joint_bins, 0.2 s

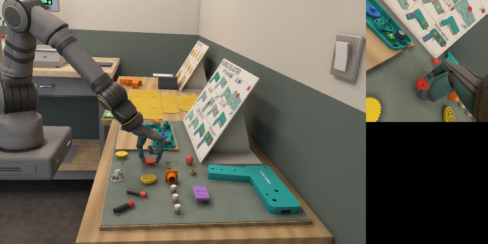R joints 60 18 36 122 35 13 -62, 466 -138 30, 0 0 -100, 100 3 0, 15, tips 13 19 104, 13 57 105, 6 37 60. Torso joints 475. Base. Camera 451 -1063 442, 10 95 -30, 99 -9 5

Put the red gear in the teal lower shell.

127 124 127 128 128 131 130 2 128 130 128 128 127 128 128 128 127 128 128 128 128
